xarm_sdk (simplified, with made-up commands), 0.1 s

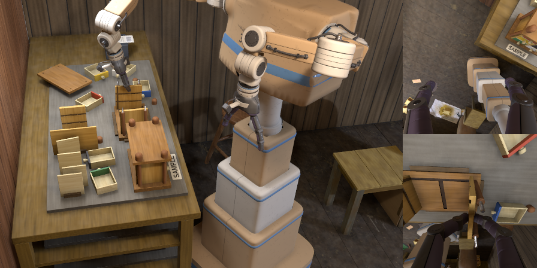R 317 -472 133, -23 11 -97, -47 -88 2, 3, tips 0 -8 145, 0 11 145. L 360 196 322, 0 0 -100, 0 -100 0, 126, tips 0 75 146, 0 -74 147. Base. Camera 1243 956 1205, -54 -58 -61, -75 66 4
right.set_servo_cartesian([317.1, -471.5, 132.9, 178.9, 14.8, -28.6])
right.set_gripper_position(21)
right.move_thumb(0.0, -8.4, 145.3)
right.move_index(0.0, 11.3, 145.5)
left.set_servo_cartesian([359.7, 195.6, 322.0, -180.0, 0.1, 0.0])
left.set_gripper_position(850)
left.move_thumb(0.0, 74.6, 146.0)
left.move_index(0.0, -74.1, 146.5)
base.move(0.0, 0.0, 0.0)

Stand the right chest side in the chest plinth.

right.set_servo_cartesian([317.0, -469.9, 138.9, 179.0, 14.9, -28.5])
right.set_gripper_position(0)
right.move_thumb(0.0, 9.1, 135.8)
right.move_index(0.0, -14.0, 131.6)
left.set_servo_cartesian([359.9, 195.1, 322.2, -180.0, 0.1, 0.0])
